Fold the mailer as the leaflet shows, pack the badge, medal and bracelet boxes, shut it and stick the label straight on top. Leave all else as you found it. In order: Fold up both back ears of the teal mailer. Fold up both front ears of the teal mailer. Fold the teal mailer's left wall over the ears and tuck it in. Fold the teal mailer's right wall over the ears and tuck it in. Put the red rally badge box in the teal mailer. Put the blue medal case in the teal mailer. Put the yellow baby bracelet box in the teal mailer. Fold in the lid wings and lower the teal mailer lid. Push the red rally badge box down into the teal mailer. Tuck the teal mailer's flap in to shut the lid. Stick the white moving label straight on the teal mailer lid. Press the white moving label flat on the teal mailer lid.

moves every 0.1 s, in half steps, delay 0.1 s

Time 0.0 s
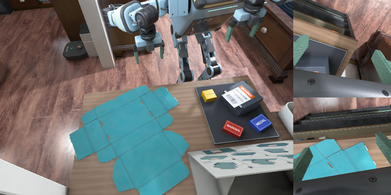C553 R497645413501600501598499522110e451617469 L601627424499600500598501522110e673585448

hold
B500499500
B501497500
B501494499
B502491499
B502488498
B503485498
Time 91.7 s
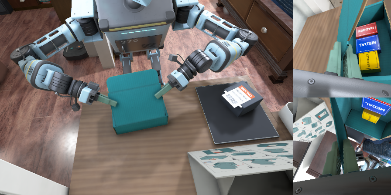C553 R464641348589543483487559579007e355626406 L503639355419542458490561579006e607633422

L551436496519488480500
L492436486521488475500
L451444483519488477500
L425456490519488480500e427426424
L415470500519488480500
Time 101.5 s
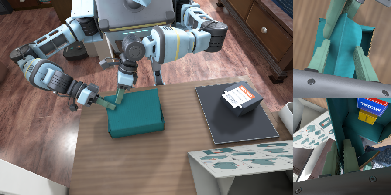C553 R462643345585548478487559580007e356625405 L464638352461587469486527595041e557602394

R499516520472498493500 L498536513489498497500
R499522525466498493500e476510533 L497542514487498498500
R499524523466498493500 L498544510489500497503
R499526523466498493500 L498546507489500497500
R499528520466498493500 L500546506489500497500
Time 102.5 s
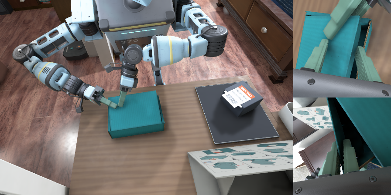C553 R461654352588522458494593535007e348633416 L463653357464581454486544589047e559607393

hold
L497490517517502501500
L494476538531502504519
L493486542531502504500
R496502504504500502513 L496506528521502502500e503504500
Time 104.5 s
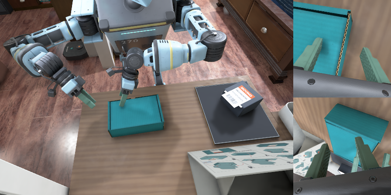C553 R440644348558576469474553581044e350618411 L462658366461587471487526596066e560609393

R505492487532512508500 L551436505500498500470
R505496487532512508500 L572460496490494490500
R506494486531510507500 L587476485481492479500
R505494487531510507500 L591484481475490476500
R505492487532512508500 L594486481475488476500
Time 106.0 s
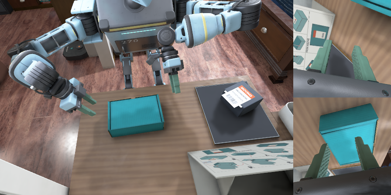C553 R443640342543590505488500599044e367613393 L524640357518568429485574566036e590592410

L553502508496464496500
L553502508494464497500
L555504509493462495500
L553504508495462494500e494496497
L553504508495464494500e493486501
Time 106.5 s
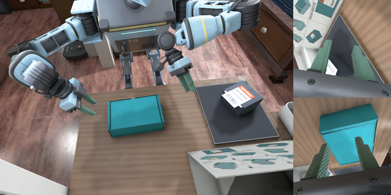C553 R443640342543590505488500599044e367613393 L541640360546562437465578552036e589591410

L553502508495464494500e493478504
L555502509495464494500e491474505
L553502508495464494500e493478504
L553502508496464496500e497490503
L553504508494464497500e501500501
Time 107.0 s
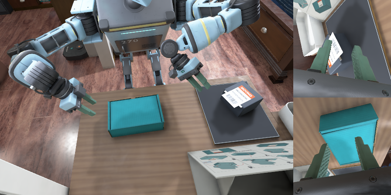C553 R442640342543590505488500599044e367613393 L554641361566557452456582536036e587586411

L552506509493464495500e497498500
L548512508495466494500e492494497
L540526502497476497500e496504496
L530538500499490499500
L516530499
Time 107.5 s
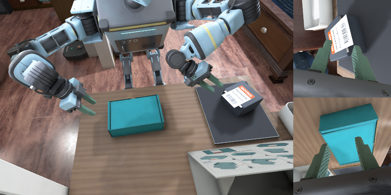C553 R442640342543590505488500599044e367613393 L568645363580553472450585517036e587587410

L504510499500500500500
R500500500 L500500500
hold
L504502499
L520516492
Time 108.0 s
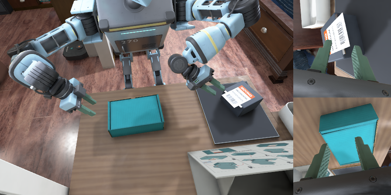C553 R443640342543590505488500599044e367613393 L569648363580553472450585517036e588588410

L537532484
L542536483
L536528486
L520514492
hold
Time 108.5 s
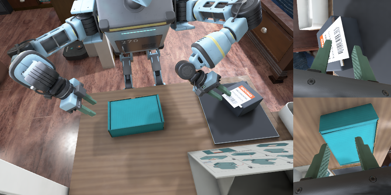C553 R443641342543590505488500599044e367613393 L577655360580553473450585517036e592592411

hold
L500500500500500500464
hold
hold
hold
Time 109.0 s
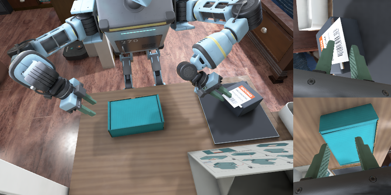C553 R442640342543590505488500599044e367613393 L578655359580553472450585517013e592592411

hold
hold
hold
hold
hold
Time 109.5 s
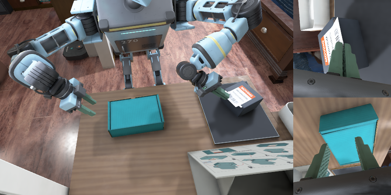C553 R442640342543590505488500599044e367613393 L578654359581551472451586517002e592592411

hold
L507480505
L512450508501502504500
L515424508501510504500
L511420506503520503500
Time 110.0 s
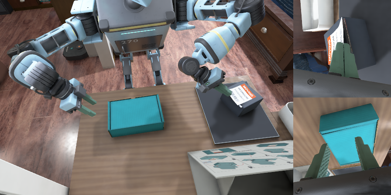C553 R443641342543590505488500599044e367613393 L580647360580553471451585518000e594589414

L489436502503530503500
L462456494503534503500e517488525
L438474486504536502500e501498501
L424488483504536502500e486494488
L416492483503536503500e478488485
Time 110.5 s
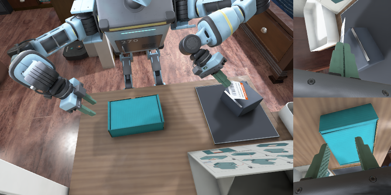C553 R443640342543590505488500599044e367613393 L569634358565556448458583536000e599583422

L416492483503536503500
L416494483503536503500e488508481
L416494483504536504500e488516478
L419494483504536504500e484506482
L416492483503536503500e484510480
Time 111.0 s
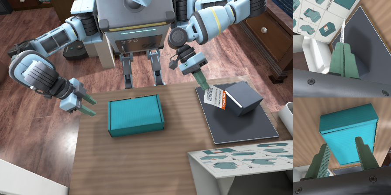C553 R443641342543590505488500599044e367613393 L546632354543559432470580551000e594584417

L416494485503538503500e488520478
L417498487503538506500
L421500491498534510500
L424502494497532514500
L425506499494532517500
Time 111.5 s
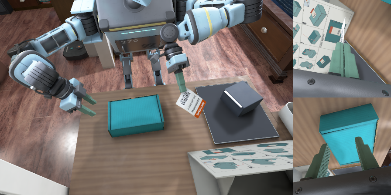C553 R443640342543590505488500599044e367613393 L524631351514561422483579559000e590588412

L426508503494532520500
L425510504495532518500e500518492
L425510504494532517500e496518490
L425510504492532518500e498526489
L425510504494532520500e499532487
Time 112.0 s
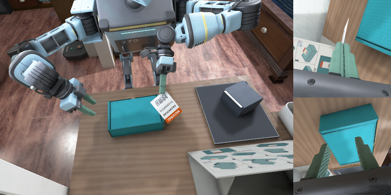C553 R443641342543590505488500599044e367613393 L506633352484557419487580559000e590592410

L426510503495532518500e498536486
L425510504495532518500e494538484
L426510506495532518500e492538483
L428508504494532520500e489538485
Re499494501 L432510503494530517500e489538485
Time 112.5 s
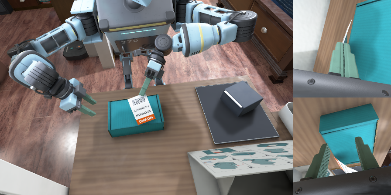C553 R443640342543590505488500599044e367613393 L484636353449546427491581557000e587603405

L442508505495524515500e488532487
R500498500 L465502503497514508500e496520493
L489504502500506503500e497512497
Le504500502
hold
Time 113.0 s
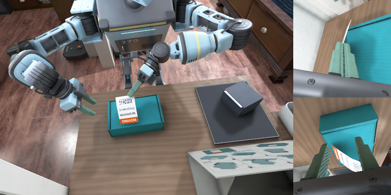C553 R443641342543590505488500599044e367612393 L476637353438540433492582557000e585608403

hold
L503504503498492507500
L505506506498486515500
L507508510496484520500
L507506510497484517500
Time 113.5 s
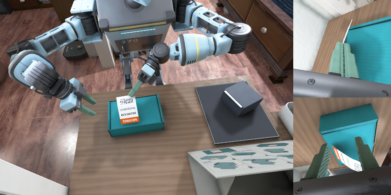C553 R443640342543590505488500599044e367612393 L477638355440534428480582554000e586616403

L503504506498490510500
hold
L500500500
hold
L500502500500500503500
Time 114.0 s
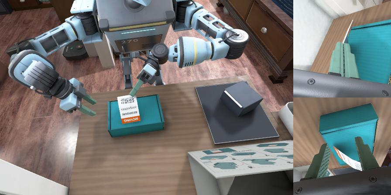C553 R443640342543590505488500599044e367612393 L477638355442530425474581553000e586620403

L499508501500500506500e503542503
L500516503e502574509
L501524513500504497500e504558510
R506500500500500500492 L501530521500506492500e503520506
R535512503 L496538525500508489500
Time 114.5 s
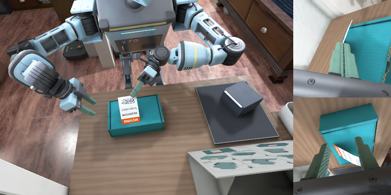C553 R443640342543590505488500599044e368612393 L477643358440531426476581553000e587631404

R568520503 L496542523502508487500
R592526505 L499544520503510486500
R599530507 L501542516503510486500
R593544506e555512468 L500534511500508489500
R580558505e548516475 L498524504500504492500
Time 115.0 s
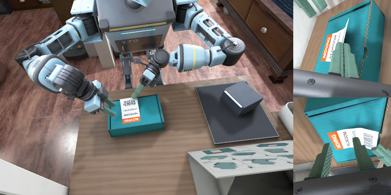C553 R465649344543590505487500599036e380615385 L477654362439539431490582556000e587632405

R559560505 L500514503502502496500
R539554504
R518540502
R506526500
R500518500
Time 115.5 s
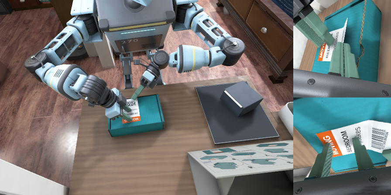C553 R475659345543590505488501599036e386620382 L476655363439540432492583555000e587632405

hold
hold
L500502500503500500510
L503498503503500500508
L514490515
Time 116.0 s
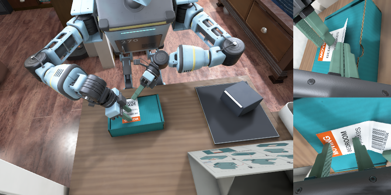C553 R475659345544590504488502599036e385620382 L476655363439540432492582556010e587632405

R500514500 L531476528502502496500e529468514
R500498500 L555464530502506485500e550430525
R500484503 L575452526500510473534e561400539
R496482525 L588450519498512466500e569390556
R494492546 L596452512500512462500
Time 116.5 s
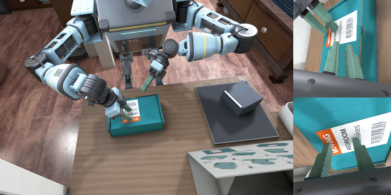C553 R475657347543590505488500599036e385619382 L493645370442550435509583556025e601613414

R494514535 L599456501500512462500
R497528511e493506504 L598460494500512465500
R500524500 L587468493501510469500
R500512500 L567474496501508477500
R500496500 L537488496501506486500
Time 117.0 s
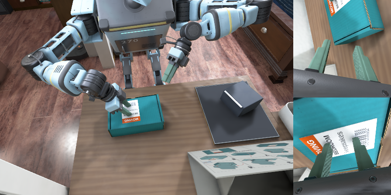C553 R474660351543590504488501599036e382619384 L516635370453565440538576553040e613598432

R500482503
R498480521 L501500499
R494494538
R496516528
R498530510
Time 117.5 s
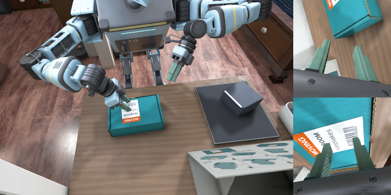C553 R473658357543590505488501599036e379619385 L517635370454566441541575552040e613597433

R500524500
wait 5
L500502497
hold
L500502497
hold
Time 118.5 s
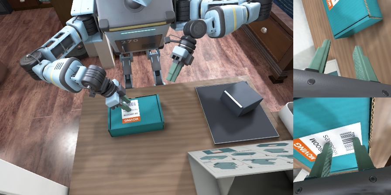C553 R473660357543590504488501599036e379620385 L517635370454566441541575553040e613598433

hold
R500484500
R494456500501500501508e500470500
R468442495
R435448495
R418454491
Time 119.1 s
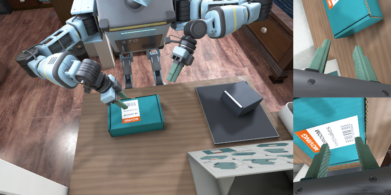C553 R469651356543590505488501599044e378616386 L518635370454566441541575553040e613597433

R415454491
R417454493
R421456491
R432464492e466486528
R448472494e477486522 Le499494501
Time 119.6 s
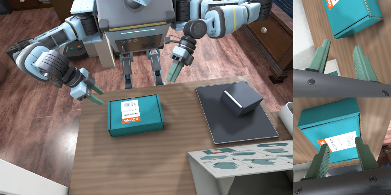C553 R445638353543590505488501599044e363612397 L517635370454566441541575553040e613598433

R472484499
R492494500
hold
hold
hold
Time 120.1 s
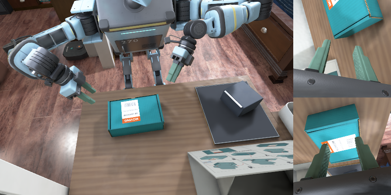C553 R441636353543590505488501599044e362611398 L517635370454567441541575553040e613597433

hold
hold
hold
hold
hold
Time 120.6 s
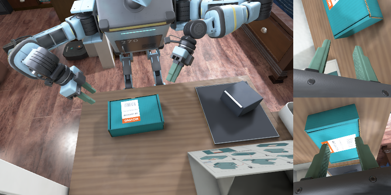C553 R441636353543590505488501599044e362611398 L517635370454566441541575553040e613597433

hold
hold
hold
hold
hold
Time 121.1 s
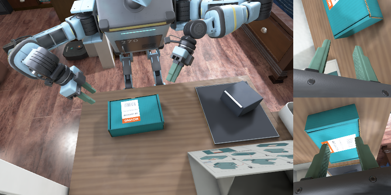C553 R441636353543590505488501599044e362611398 L517635370454566441541575553040e613597433

done
